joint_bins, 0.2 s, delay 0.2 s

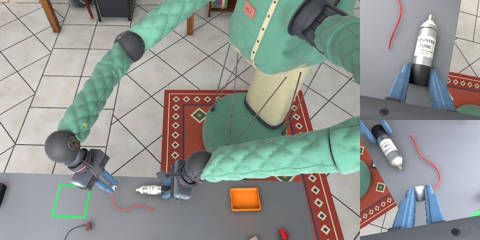R joints 73 -1 -59 54 -93 95 -73, 897 227 71, -29 41 -87, 82 57 0, 15. L joints -49 132 23 116 -95 21 29, 754 313 21, 41 -28 -87, -57 -82 0, 29. Torso joints 567. Camera 899 625 933, -30 -47 -83, -84 55 -1

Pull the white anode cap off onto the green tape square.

129 130 129 125 123 116 147 20 128 128 128 128 128 128 128 49 128
